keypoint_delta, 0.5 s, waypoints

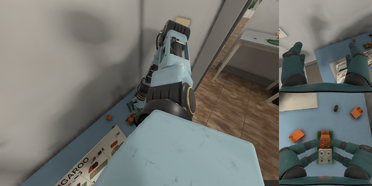R -42 643 351, -38 85 -37, -70 0 71, 22, tips 19 -19 109, 19 19 109, -19 21 110, -19 -22 110. L -434 276 -149, -37 58 72, 88 -1 47, 112, tips 19 66 131, 19 -66 131, -19 -66 131, -19 66 131. Base. Head -67 50. Camera 713, 0 76 64, 100 0 0

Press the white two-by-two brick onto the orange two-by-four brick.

R501502499503501497497501503t500500501i500500500m500491495r500510494 L500500500 B500500500 E501500
